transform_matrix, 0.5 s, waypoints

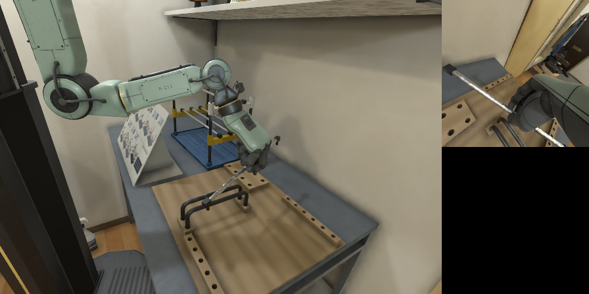R 528 -40 188, 1 19 -98, 69 -71 -13, 7, tips 20 43 149, 31 68 150, 9 69 150, -13 51 68. Base. Camera 365 -568 524, 13 88 -46, 99 -12 5
matrix: 0.719 0.695 0.007 0.528 0.681 -0.707 0.189 -0.040 0.136 -0.131 -0.982 0.188; gripper: 0.007; thumb: 0.020 0.043 0.149; index: 0.031 0.068 0.150; middle: 0.009 0.069 0.150; ring: -0.013 0.051 0.068
base: 0.000 0.000 0.000

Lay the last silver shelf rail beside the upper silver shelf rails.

matrix: 0.313 0.949 -0.016 0.512 0.940 -0.308 0.147 0.105 0.135 -0.061 -0.989 0.305; gripper: 0.000; thumb: 0.021 0.060 0.143; index: 0.030 0.060 0.147; middle: 0.008 0.060 0.146
